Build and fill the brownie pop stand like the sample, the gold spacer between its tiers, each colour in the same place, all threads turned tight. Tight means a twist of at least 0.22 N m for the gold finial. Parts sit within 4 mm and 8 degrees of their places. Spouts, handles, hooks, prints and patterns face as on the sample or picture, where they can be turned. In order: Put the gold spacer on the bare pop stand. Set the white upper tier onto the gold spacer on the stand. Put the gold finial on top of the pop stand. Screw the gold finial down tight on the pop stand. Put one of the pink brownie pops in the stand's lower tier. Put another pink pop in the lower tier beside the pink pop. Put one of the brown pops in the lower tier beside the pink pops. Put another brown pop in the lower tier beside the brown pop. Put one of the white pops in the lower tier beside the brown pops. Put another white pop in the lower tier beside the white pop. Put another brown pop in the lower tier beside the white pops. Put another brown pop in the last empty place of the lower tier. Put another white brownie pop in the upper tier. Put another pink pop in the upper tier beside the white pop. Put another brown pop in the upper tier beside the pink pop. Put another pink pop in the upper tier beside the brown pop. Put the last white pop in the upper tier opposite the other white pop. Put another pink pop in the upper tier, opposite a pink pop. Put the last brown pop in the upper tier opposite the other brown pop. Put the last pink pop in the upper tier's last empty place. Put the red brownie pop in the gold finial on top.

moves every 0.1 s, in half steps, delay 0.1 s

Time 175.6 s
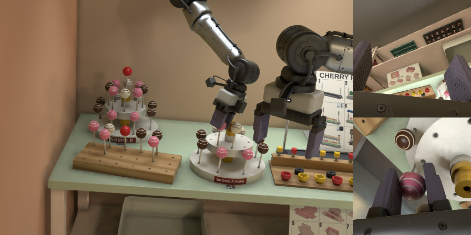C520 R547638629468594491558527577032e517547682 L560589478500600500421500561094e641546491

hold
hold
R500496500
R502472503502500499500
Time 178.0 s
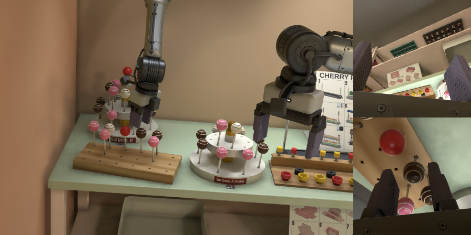C520 R486646642485598509555500584040e500529677 L560589478500600500421500561094e641546491

R510540496498500497500
R511548495498500497500
R506540498
R502522499
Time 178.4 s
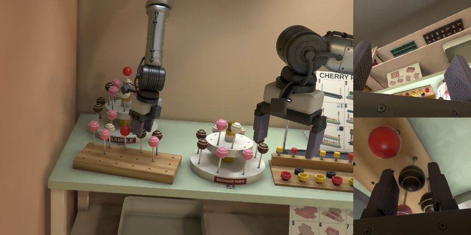C520 R488653642487599508555500584040e501534674 L560589478500600500421500561094e641546491

hold
hold
R498500501500500500494
R500500500
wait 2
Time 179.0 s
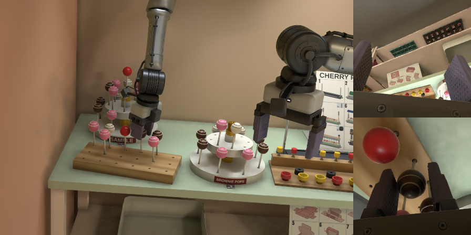C520 R488655641487599508555500584040e502536673 L560589478500600500421500561094e641546491

hold
hold
hold
hold
